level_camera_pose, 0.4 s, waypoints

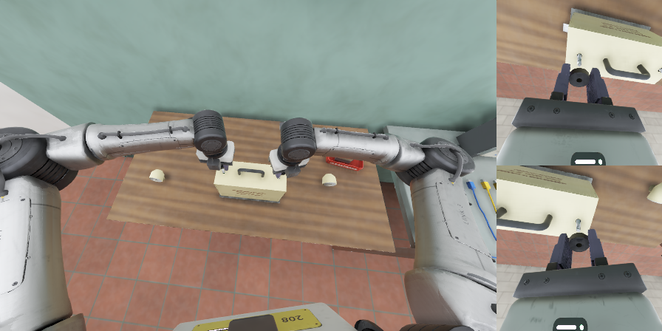R 111 488 204, 1 100 0, 97 -1 24, 30. L -90 487 225, -1 100 0, 99 1 -11, 30. Base. Head -7 66. Camera 738, 0 91 41, 100 0 0
R528622301501600500597499524030 L478622306499600500599501489030 B500500500 E500500

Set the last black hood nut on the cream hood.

R527625301500600500597500525000 L478625306500600500599500489000
